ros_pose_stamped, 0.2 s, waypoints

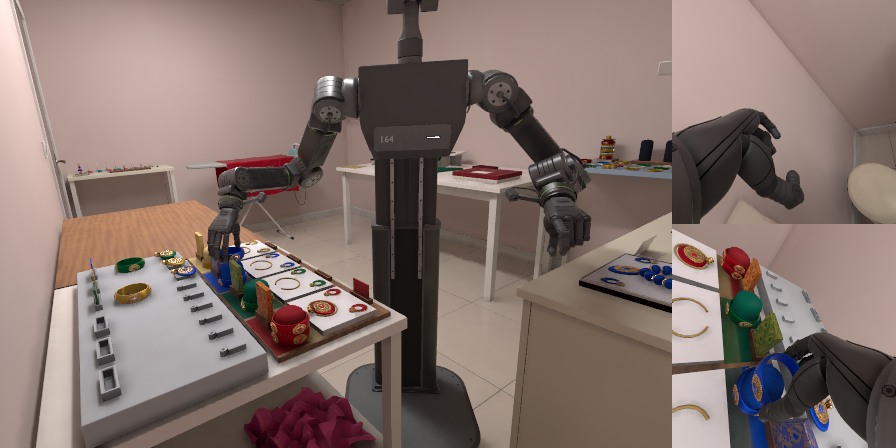R 228 -477 55, -1 0 -100, 100 -9 -1, 69, tips 12 -1 104, 18 80 105, 3 81 105, -10 77 102, -24 77 91. L 453 231 124, 37 -6 -93, -91 16 -37, 32, tips 13 -9 91, 13 -70 92, 6 -37 62, -8 -34 55, -18 -33 49. Base. Camera 1123 -86 378, -96 -12 -27, -11 99 -5
right_pose: {position: {x: 0.2282, y: -0.4767, z: 0.0549}, orientation: {x: -0.737, y: -0.676, z: 0.003, w: 0.002}}
right_gripper: {position: 0.0691}
right_thumb: {thumb_x: 0.0121, thumb_y: -0.0008, thumb_z: 0.1043}
right_index: {index_x: 0.0178, index_y: 0.0805, index_z: 0.1054}
right_middle: {middle_x: 0.0034, middle_y: 0.0814, middle_z: 0.1051}
right_ring: {ring_x: -0.0102, ring_y: 0.0770, ring_z: 0.1019}
right_little: {little_x: -0.0237, little_y: 0.0767, little_z: 0.0911}
left_pose: {position: {x: 0.4533, y: 0.2310, z: 0.1240}, orientation: {x: -0.631, y: 0.752, z: -0.144, w: 0.123}}
left_gripper: {position: 0.0316}
left_thumb: {thumb_x: 0.0131, thumb_y: -0.0090, thumb_z: 0.0909}
left_index: {index_x: 0.0131, index_y: -0.0698, index_z: 0.0917}
left_middle: {middle_x: 0.0056, middle_y: -0.0366, middle_z: 0.0625}
left_ring: {ring_x: -0.0081, ring_y: -0.0336, ring_z: 0.0554}
left_little: {little_x: -0.0182, little_y: -0.0329, little_z: 0.0495}
base: {forward: 0.0000, left: 0.0000, turn_left: 0.000}

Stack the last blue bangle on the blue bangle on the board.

right_pose: {position: {x: 0.2301, y: -0.4749, z: 0.0399}, orientation: {x: -0.737, y: -0.676, z: 0.003, w: 0.001}}
right_gripper: {position: 0.0546}
right_thumb: {thumb_x: 0.0117, thumb_y: 0.0163, thumb_z: 0.1044}
right_index: {index_x: 0.0173, index_y: 0.0712, index_z: 0.1064}
right_middle: {middle_x: 0.0035, middle_y: 0.0769, middle_z: 0.1050}
right_ring: {ring_x: -0.0104, ring_y: 0.0742, ring_z: 0.1020}
right_little: {little_x: -0.0236, little_y: 0.0766, little_z: 0.0911}
left_pose: {position: {x: 0.4534, y: 0.2311, z: 0.1239}, orientation: {x: -0.631, y: 0.752, z: -0.144, w: 0.123}}
left_gripper: {position: 0.0313}
left_thumb: {thumb_x: 0.0130, thumb_y: -0.0091, thumb_z: 0.0914}
left_index: {index_x: 0.0131, index_y: -0.0699, index_z: 0.0917}
left_middle: {middle_x: 0.0056, middle_y: -0.0366, middle_z: 0.0626}
left_ring: {ring_x: -0.0082, ring_y: -0.0341, ring_z: 0.0550}
left_little: {little_x: -0.0181, little_y: -0.0329, little_z: 0.0495}
